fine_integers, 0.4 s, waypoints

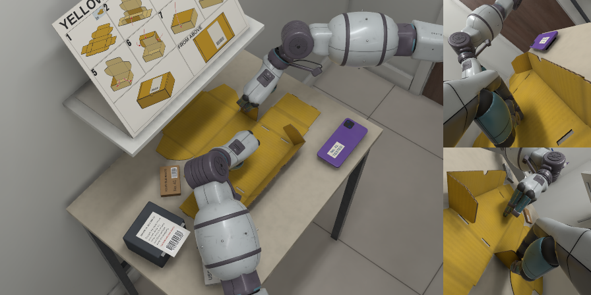R 936 -55 51, 40 6 -91, -5 100 4, 0, tips 22 49 153, 25 67 155, 9 56 79. L 855 74 22, 31 -26 -91, 7 97 -25, 0, tips 29 -55 100, 27 -53 151, 8 -54 93. Base. Camera 323 661 1338, 38 -37 -85, -75 -66 -5
93620,-5547,5104,-540,27249,734,0,2176,4936,15266,2468,6727,15471,851,5582,7873,85486,7362,2197,419,27916,-3705,0,2922,-5501,9972,2697,-5325,15073,819,-5423,9307,0,0,0

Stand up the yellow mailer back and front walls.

91171,-4802,6386,-519,27719,750,0,2368,6630,14644,2771,4934,14765,852,5604,7831,85772,7690,489,408,27999,-3550,0,2920,-5529,9976,2876,-4432,14610,807,-5420,9342,-8,-4,-3
